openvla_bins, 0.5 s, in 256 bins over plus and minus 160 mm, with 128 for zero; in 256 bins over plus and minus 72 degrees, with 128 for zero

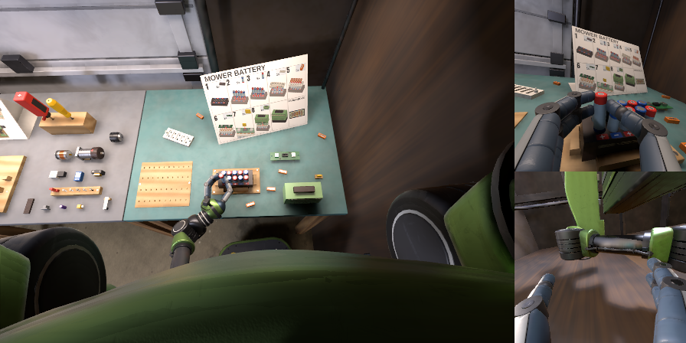R 229 248 459, 3 -25 -97, 9 97 -24, 126, tips 0 -75 146, 12 74 147, -12 74 147. L -138 28 900, 22 -91 34, 97 18 -13, 13, tips 0 15 144, 12 -15 146, -12 -14 146. Base. Head -7 68. Camera 1794, 0 -37 -93

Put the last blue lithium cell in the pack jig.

128 128 128 128 128 128 255 128 128 128 128 128 128 128 128 128 125 136 120 128 128 128 42 128 136 130 128 121 130 128 119 130 128 128 128 128 128
